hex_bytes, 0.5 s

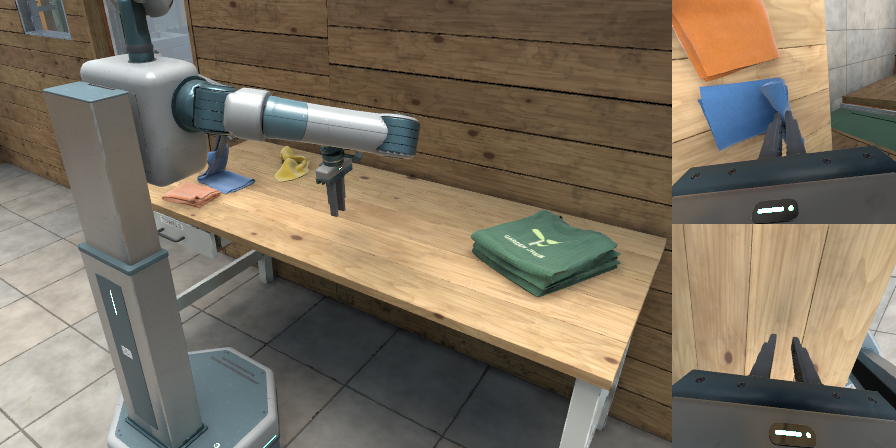R -16 756 1514, 5 100 7, -58 9 -81, 28. L -487 722 1979, -40 86 32, -66 -51 55, 7. Base. Camera 1648, -1 47 88, 100 3 0

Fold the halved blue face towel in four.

8047FF802800800800C757FB4F47E65FB7EB80BF7E800800800
